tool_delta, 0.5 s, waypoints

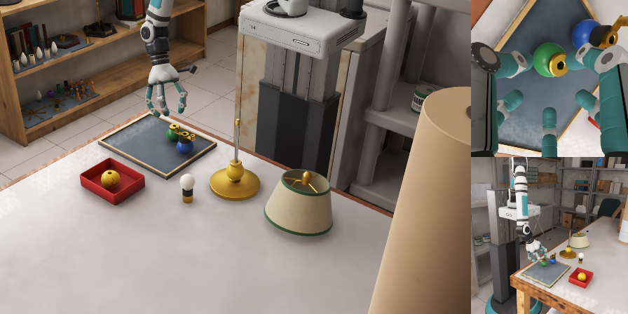R -176 905 1565, 21 87 -44, -74 -15 -65, 63, tips 0 -40 146, 38 -12 147, 23 32 146, -23 32 146, -38 -12 147. Base. Camera 1005, 2 57 82, 100 -4 0

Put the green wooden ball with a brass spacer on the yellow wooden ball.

R501500569499499501501t500501500i500500500m500500500r500500500l500500500
